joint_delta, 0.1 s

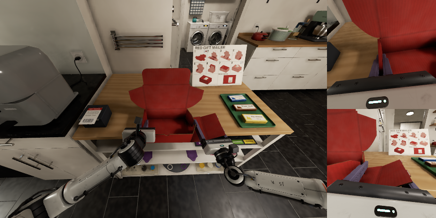R joints 35 58 -91 112 -64 -63 131, 518 -222 901, 99 15 -3, 15 -98 -15, 100. L joints 19 24 -54 119 -21 -78 60, 520 99 897, 86 0 -50, 1 -100 1, 9. Torso joints 392. Base. Head 0 45. Camera 151 -1 1364, 71 0 -70, 0 -100 0

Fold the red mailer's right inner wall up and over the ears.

R519479503546591500339460 L501500499500500500498491 B500500500 E499500
